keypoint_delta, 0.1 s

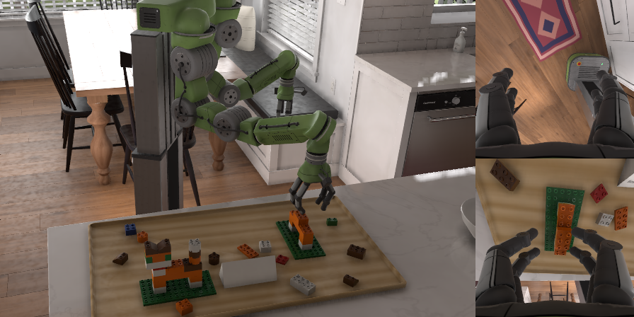R 244 849 1363, -1 100 -1, -94 -1 -34, 52, tips 19 -34 146, 18 34 146, -18 34 146, -18 -34 146. L 230 909 2175, 0 100 0, -20 0 -98, 126, tips 18 74 147, 18 -74 147, -18 -74 147, -18 74 147. Base. Camera 982, 1 46 89, 100 -3 0

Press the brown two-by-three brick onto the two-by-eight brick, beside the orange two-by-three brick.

R545503481501499514503500488t500500500i500500500m500501500r500499500 L501500499
